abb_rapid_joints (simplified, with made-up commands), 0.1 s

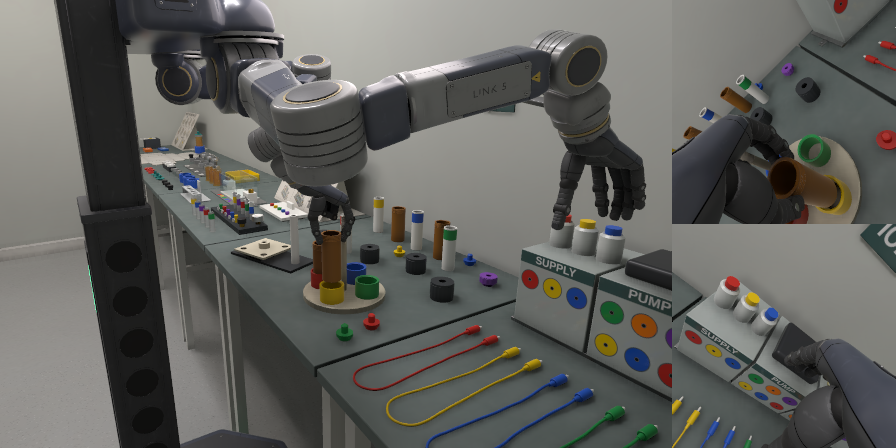R joints 91 80 -73 75 88 -68 -20, 451 -572 1063, 0 0 -100, 100 0 0, 96, tips 15 -12 123, 21 106 124, 4 106 125, -13 107 122, -28 104 102. L joints -28 90 -114 101 54 -90 129, 276 -141 940, 2 2 -100, -99 13 -1, 34, tips 15 -23 124, 24 -71 125, 7 -72 125, -10 -43 56, -22 -42 51. Torso joints 637. Base. Camera -179 -942 1245, 48 83 -29, 86 -51 -1
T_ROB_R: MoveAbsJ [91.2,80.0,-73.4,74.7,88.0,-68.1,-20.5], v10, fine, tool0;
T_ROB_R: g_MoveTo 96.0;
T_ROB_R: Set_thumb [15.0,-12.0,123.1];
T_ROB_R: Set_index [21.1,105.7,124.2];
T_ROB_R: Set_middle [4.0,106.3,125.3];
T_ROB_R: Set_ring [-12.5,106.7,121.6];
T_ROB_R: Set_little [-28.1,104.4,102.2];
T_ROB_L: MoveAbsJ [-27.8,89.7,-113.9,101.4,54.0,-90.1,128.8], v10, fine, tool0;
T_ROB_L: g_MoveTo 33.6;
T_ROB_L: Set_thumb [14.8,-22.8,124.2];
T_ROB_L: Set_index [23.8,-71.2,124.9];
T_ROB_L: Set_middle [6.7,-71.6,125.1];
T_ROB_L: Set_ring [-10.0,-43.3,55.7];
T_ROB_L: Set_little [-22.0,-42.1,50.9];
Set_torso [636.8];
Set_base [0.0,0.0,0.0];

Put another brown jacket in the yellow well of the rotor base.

T_ROB_L: MoveAbsJ [-27.9,88.4,-114.9,100.9,52.7,-89.6,129.3], v60, fine, tool0;
T_ROB_L: g_MoveTo 18.8;
T_ROB_L: Set_thumb [17.1,-46.9,117.1];
T_ROB_L: Set_index [21.8,-58.9,121.9];
T_ROB_L: Set_middle [6.5,-59.6,121.2];
T_ROB_L: Set_ring [-10.3,-42.7,56.0];
T_ROB_L: Set_little [-21.5,-41.7,51.2];
